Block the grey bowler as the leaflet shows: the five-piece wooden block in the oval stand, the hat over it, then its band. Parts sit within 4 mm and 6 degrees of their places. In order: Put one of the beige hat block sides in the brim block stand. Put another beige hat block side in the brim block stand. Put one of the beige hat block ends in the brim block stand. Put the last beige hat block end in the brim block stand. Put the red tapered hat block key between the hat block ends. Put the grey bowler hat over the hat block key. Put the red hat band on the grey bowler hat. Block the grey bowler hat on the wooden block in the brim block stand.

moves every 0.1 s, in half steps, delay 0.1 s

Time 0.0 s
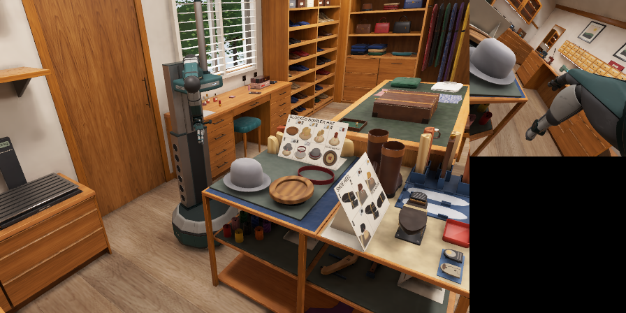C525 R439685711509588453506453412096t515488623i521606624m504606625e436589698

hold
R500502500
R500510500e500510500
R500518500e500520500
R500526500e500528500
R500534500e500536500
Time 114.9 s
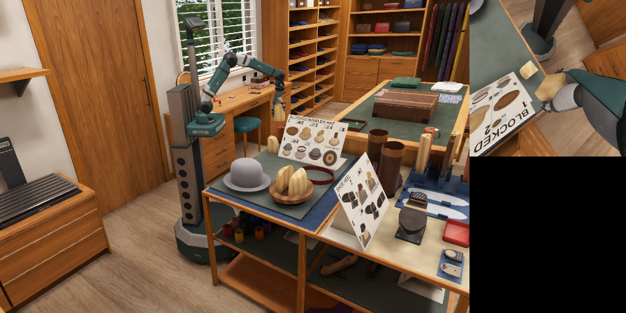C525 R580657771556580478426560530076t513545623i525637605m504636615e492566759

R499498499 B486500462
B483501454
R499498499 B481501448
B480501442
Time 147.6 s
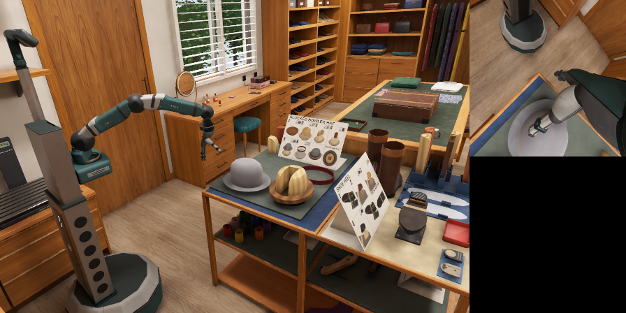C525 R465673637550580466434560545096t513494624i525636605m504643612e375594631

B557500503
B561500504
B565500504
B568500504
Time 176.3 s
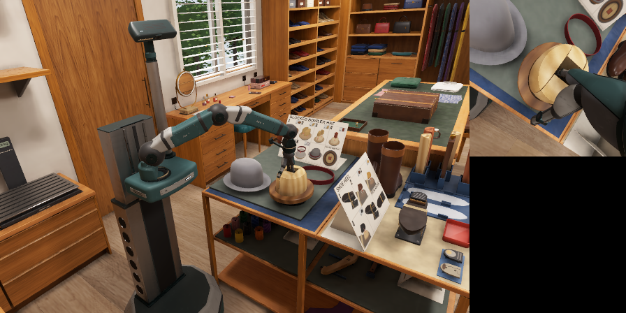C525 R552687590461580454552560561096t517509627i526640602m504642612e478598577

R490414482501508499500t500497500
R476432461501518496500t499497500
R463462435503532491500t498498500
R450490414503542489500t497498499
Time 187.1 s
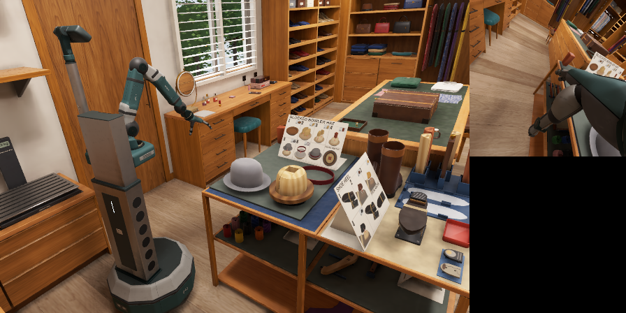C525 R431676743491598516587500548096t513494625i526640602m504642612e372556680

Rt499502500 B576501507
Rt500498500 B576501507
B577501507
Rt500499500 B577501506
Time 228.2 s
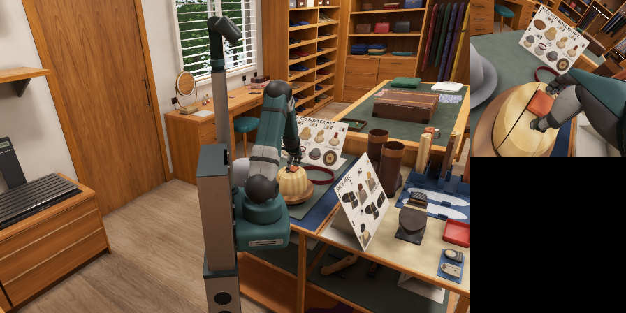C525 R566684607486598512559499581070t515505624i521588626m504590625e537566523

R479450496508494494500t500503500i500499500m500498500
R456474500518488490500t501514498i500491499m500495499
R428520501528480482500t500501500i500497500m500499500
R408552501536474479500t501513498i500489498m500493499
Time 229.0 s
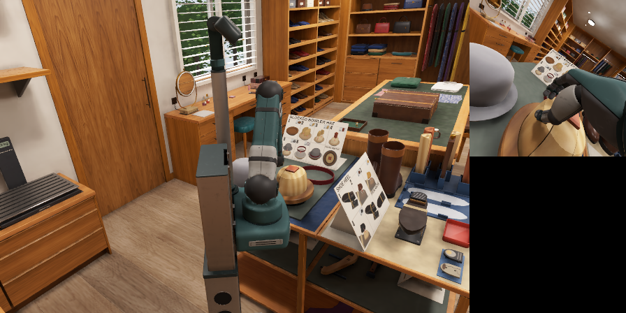C525 R543688608499591543534460585040t515520624i521574625m504576625e530570529

R401566500543474483500
R402568498543476486500
R405570498544478489500
R422576498535482492500
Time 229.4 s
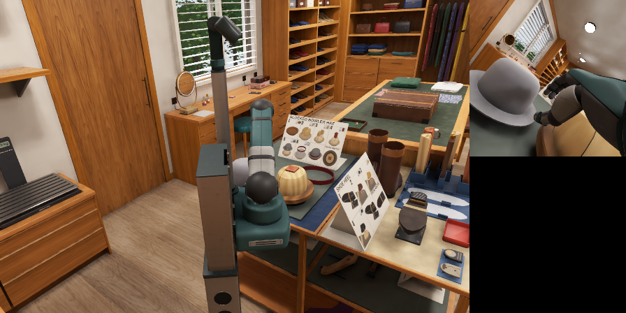C525 R523700609500573568513433573044t515517624i521576625m504577625e523593550

R450582497521488495500
R476574499510494498500
R490556499
R496534499
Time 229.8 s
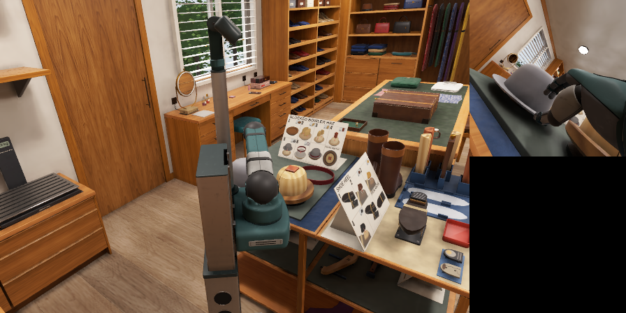C525 R512716609496561579504421561044t515517624i521576625m504577625e517618560

hold
R500502500500500500500
hold
hold
Ri501491501m500490501
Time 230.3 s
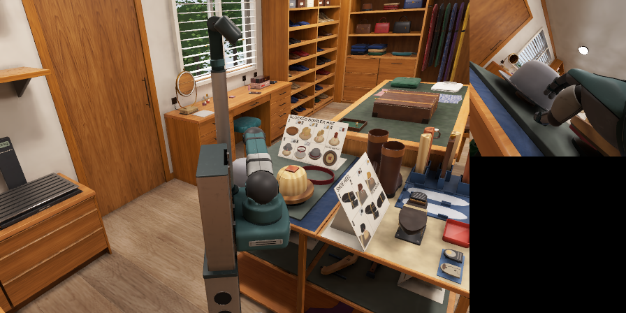C525 R511720609496560580503420560044t515517624i521576625m504577625e516623561

Ri501483497m500484496
Ri501482496m500483494
Ri500483494m500484492
Ri499484493m501485491
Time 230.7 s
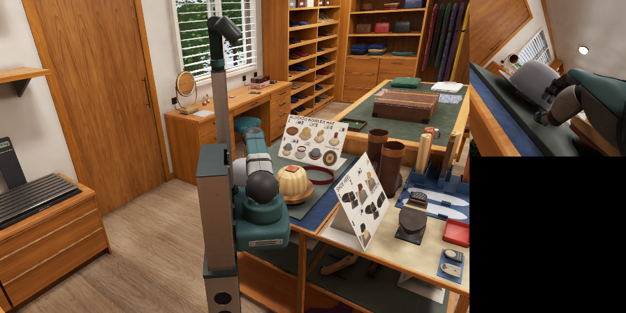C525 R511720609496560580503420560028t515517624i522559622m504560621e516623561

Ri498484492m501486490
Ri498485491m501487490
Ri499488491m500488489
Ri499492493m500491490
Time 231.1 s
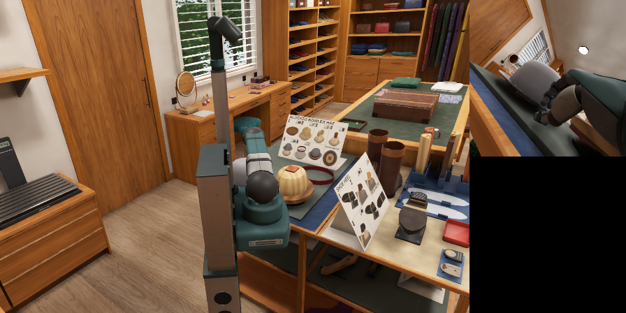C525 R511720609496560580503420560009t515517624i520540613m505543609e516623561

Ri500496494
Ri500498495
Ri500498495
R499500501i500498495
R499502516i500498495
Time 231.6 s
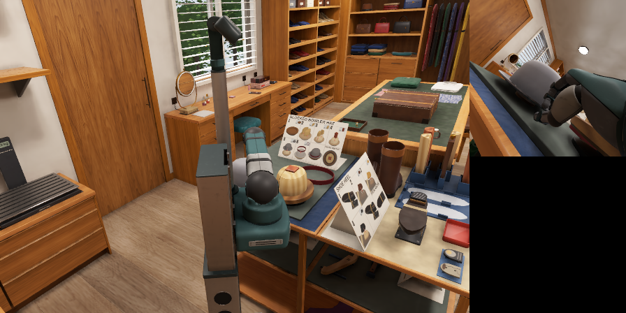C525 R511720609496560580503420560003t515517624i520534605m505536601e516623561

R498502534501500501500i500499495
R498502548
R497502552
R498504542
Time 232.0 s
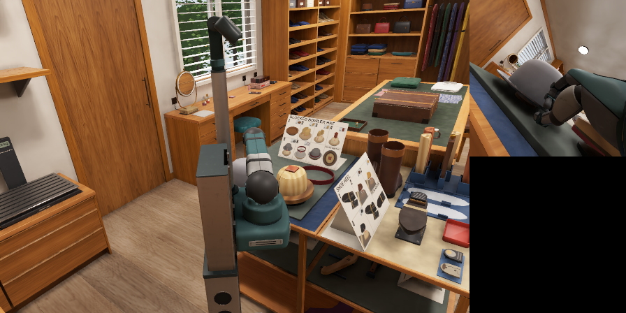C525 R511721616495560580504420560002t515517624i520532598m505536601e516623561

R498504531
R499502516
hold
R500500500
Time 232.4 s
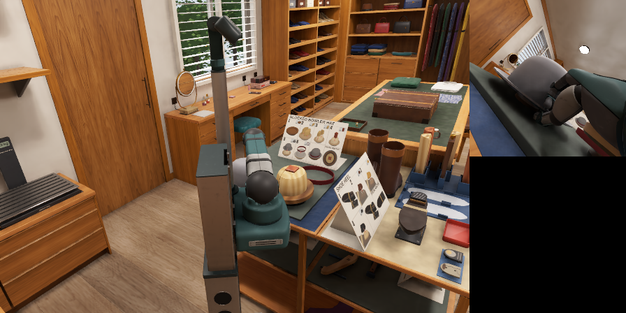C525 R511721623495560580504420560002t515517624i520532597m505536601e516624561

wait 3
Rt500503500
Rt502519499
Rt503528496
Rt504531492
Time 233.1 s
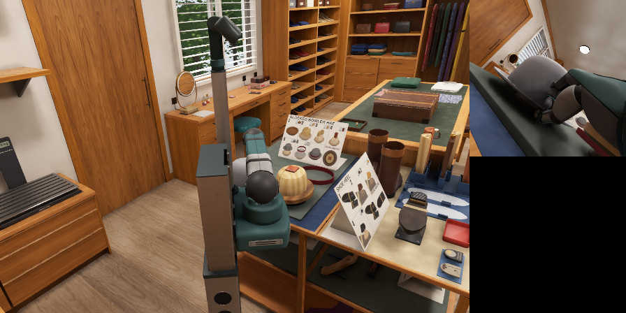C525 R511721623495560580504420560000t516525624i520532598m505536601e516624561

Rt501531490i499498500
Rt502531490i499495499m500498500
Rt502530490i499492498m501496499
Rm501494499
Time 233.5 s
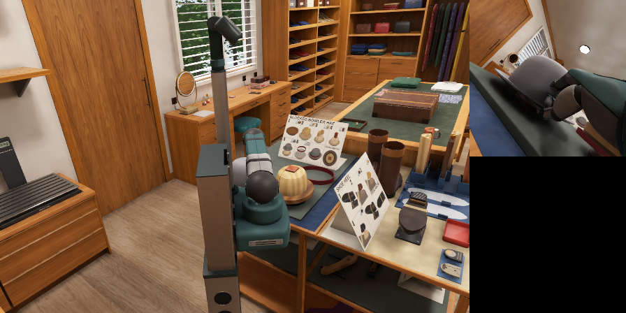C525 R511722623495560580504420560000t515529624i519535599m505538601e516624561

Ri499492498m502492498
Ri499492497m501492496
hold
Ri500499497m499500497
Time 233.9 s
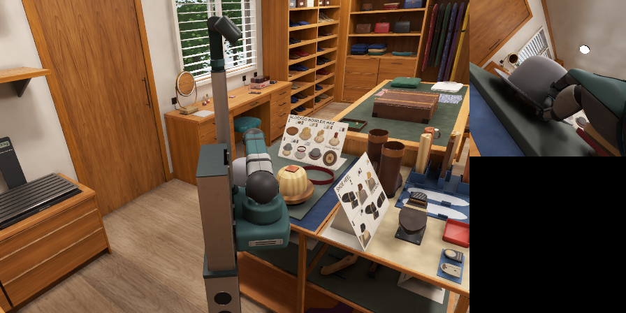C525 R511721623495560580504420560000t515527625i519533600m506536602e516624561

Ri500498496m499500496
Ri500498494m498500495
Ri500494493m499497494
Ri500491494m499494495
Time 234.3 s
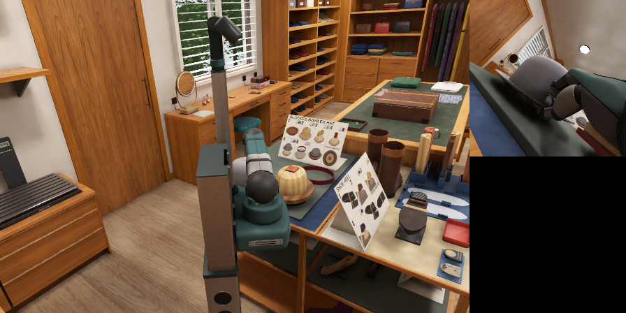C525 R511722623495560580504420560000t514531624i520536599m505539600e516624561

R500496500i500492497m501491496
R501484499
R501466499
R500444500i498494497m501498501
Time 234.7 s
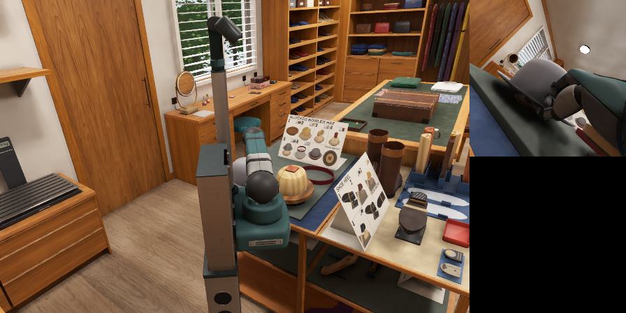C525 R511719623495560580504420560000t515529625i520535599m505537600e516623561

R500428500i497492495m502497501
R499416499i496492495
R499412499m502495499
R500412500i498492494m501493496
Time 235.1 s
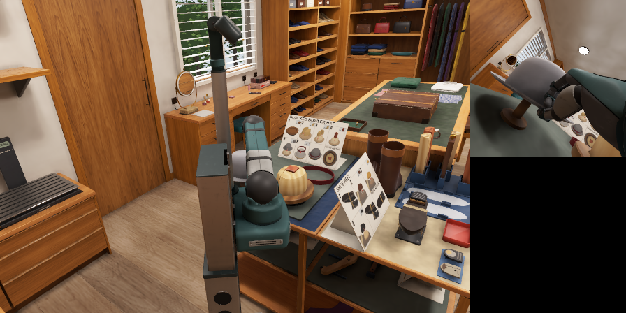C525 R511704623495560580504420560000t513528625i519534600m506538603e516609557

R500418500i500491492m499491493
R500434500
R500456500
R500478500
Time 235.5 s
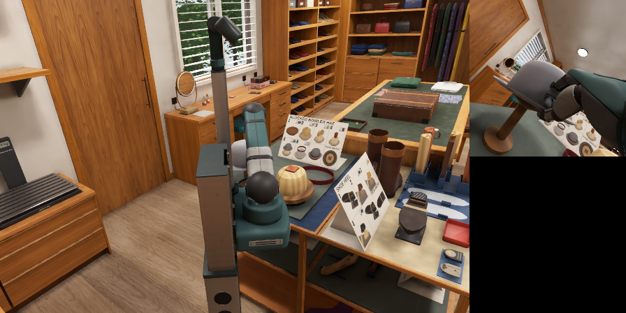C525 R511688623495560580504420560000t512527625i519533600m505536602e516593550

hold
R500498500503500500500
hold
hold
